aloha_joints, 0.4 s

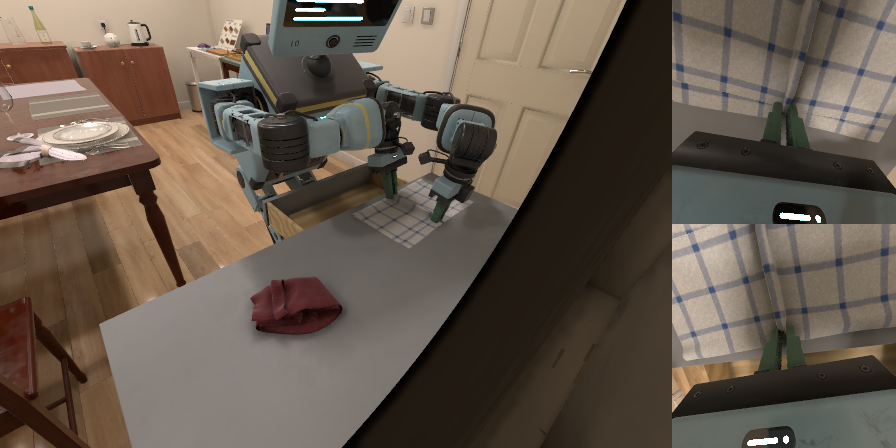R joints 132 12 -91 111 79 -90 95, 460 20 816, 29 1 -96, 7 -100 1, 9. L joints 126 4 -83 54 94 -101 -126, 609 27 815, -16 -1 -99, -5 100 -1, 8. Torso joints 253. Base. Camera 930 -599 1253, -61 54 -58, 65 76 2
[2.204, 0.065, -1.451, 0.939, 1.637, -1.762, -2.197, 0.08, 2.308, 0.206, -1.590, 1.937, 1.377, -1.571, 1.664, 0.08, 0.253, 0.000, 0.000, 0.000]

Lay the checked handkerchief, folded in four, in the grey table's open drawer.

[2.295, 0.048, -1.440, 0.896, 1.694, -1.828, -2.205, 0.04, 2.392, 0.205, -1.515, 1.907, 1.486, -1.625, 1.627, 0.02, 0.253, 0.000, 0.000, 0.000]
